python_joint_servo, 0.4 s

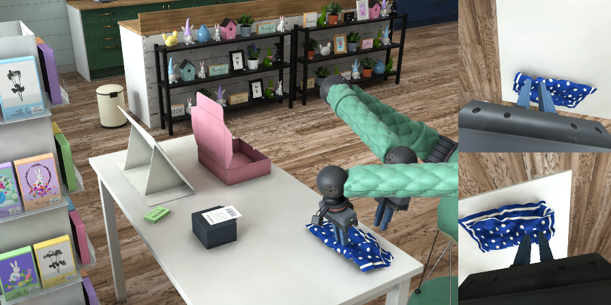R joints 125 19 -103 106 -72 78 -101, 670 109 111, 24 2 -97, -9 100 -1, 16. L joints 129 24 -126 82 -42 90 47, 820 121 112, -24 -2 -97, 8 -100 0, 16. Torso joints 329. Base. Camera 1584 1092 954, -36 -83 -42, -91 40 -2
right.servo_j([2.189, 0.325, -1.792, 1.854, -1.264, 1.367, -1.769])
right.gripper.move(0.016)
left.servo_j([2.257, 0.427, -2.202, 1.430, -0.741, 1.568, 0.813])
left.gripper.move(0.016)
torso.move(0.329)
base.move(0.000, 0.000, 0.000)

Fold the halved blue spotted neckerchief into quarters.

right.servo_j([2.152, 0.280, -1.816, 1.846, -1.304, 1.330, -1.735])
right.gripper.move(0.053)
left.servo_j([2.232, 0.519, -2.173, 1.560, -0.811, 1.529, 0.868])
left.gripper.move(0.040)
torso.move(0.330)
base.move(0.000, 0.000, 0.001)
